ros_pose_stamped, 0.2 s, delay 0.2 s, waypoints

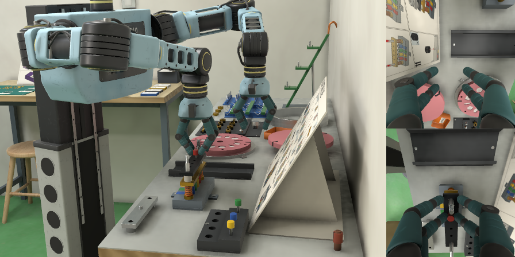R 348 -7 931, 0 0 -100, 94 35 0, 22, tips 19 -19 131, 19 19 131, -19 13 130, -19 -13 130. L 404 209 951, 0 0 -100, -94 -34 0, 44, tips 18 30 131, 19 -30 131, -19 -30 131, -19 30 131. Base. Camera 1009 -1029 1302, -53 81 -25, 84 54 -4
right_pose: {position: {x: 0.3480, y: -0.0073, z: 0.9307}, orientation: {x: -0.572, y: -0.820, z: 0.000, w: 0.000}}
right_gripper: {position: 0.0225}
right_thumb: {thumb_x: 0.0185, thumb_y: -0.0193, thumb_z: 0.1311}
right_index: {index_x: 0.0186, index_y: 0.0194, index_z: 0.1310}
right_middle: {middle_x: -0.0186, middle_y: 0.0133, middle_z: 0.1295}
right_ring: {ring_x: -0.0186, ring_y: -0.0130, ring_z: 0.1300}
left_pose: {position: {x: 0.4040, y: 0.2094, z: 0.9513}, orientation: {x: 0.819, y: -0.574, z: 0.001, w: 0.000}}
left_gripper: {position: 0.0439}
left_thumb: {thumb_x: 0.0184, thumb_y: 0.0300, thumb_z: 0.1309}
left_index: {index_x: 0.0186, index_y: -0.0301, index_z: 0.1307}
left_middle: {middle_x: -0.0186, middle_y: -0.0299, middle_z: 0.1307}
left_ring: {ring_x: -0.0186, ring_y: 0.0301, ring_z: 0.1312}
base: {forward: 0.0000, left: 0.0000, turn_left: 0.000}

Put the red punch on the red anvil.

right_pose: {position: {x: 0.3491, y: -0.0072, z: 0.9265}, orientation: {x: -0.575, y: -0.818, z: 0.000, w: -0.001}}
right_gripper: {position: 0.0223}
right_thumb: {thumb_x: 0.0185, thumb_y: -0.0194, thumb_z: 0.1305}
right_index: {index_x: 0.0186, index_y: 0.0192, index_z: 0.1307}
right_middle: {middle_x: -0.0186, middle_y: 0.0109, middle_z: 0.1290}
right_ring: {ring_x: -0.0186, ring_y: -0.0105, ring_z: 0.1295}
left_pose: {position: {x: 0.4038, y: 0.2090, z: 0.9515}, orientation: {x: 0.823, y: -0.568, z: 0.001, w: 0.001}}
left_gripper: {position: 0.0438}
left_thumb: {thumb_x: 0.0183, thumb_y: 0.0293, thumb_z: 0.1307}
left_index: {index_x: 0.0186, index_y: -0.0302, index_z: 0.1304}
left_middle: {middle_x: -0.0186, middle_y: -0.0299, middle_z: 0.1303}
left_ring: {ring_x: -0.0186, ring_y: 0.0295, ring_z: 0.1308}
base: {forward: 0.0003, left: 0.0009, turn_left: -0.001}
